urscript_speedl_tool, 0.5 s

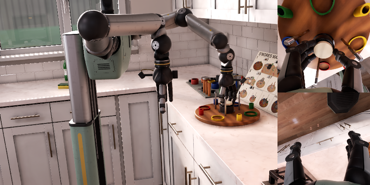R 74 381 1249, 0 100 0, 15 0 99, 126, tips 0 -75 145, 23 74 147, 0 74 147, -23 74 147. L 408 496 1593, 1 100 2, -64 2 -77, 51, tips 0 34 145, 23 -29 146, 0 -35 147, -23 -29 146. Base. Camera 573, -2 26 97, 100 7 0

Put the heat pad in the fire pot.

speedl(in_tool([0.000, 0.000, 0.000, 0.00, 0.00, 0.00]), a=5) # right
rq_move(0) # right
set_thumb([0.000, 0.000, 0.000]) # right
set_index([0.000, 0.000, 0.000]) # right
set_middle([0.000, 0.000, 0.000]) # right
set_ring([0.000, 0.000, 0.000]) # right
speedl(in_tool([0.000, 0.000, 0.007, 0.01, 0.00, 0.00]), a=5) # left
rq_move(182) # left
set_thumb([0.000, 0.001, 0.002]) # left
set_index([0.000, 0.000, 0.000]) # left
set_middle([0.000, -0.005, 0.002]) # left
set_ring([0.000, 0.000, 0.000]) # left
set_base([0.000, 0.000, 0.000])
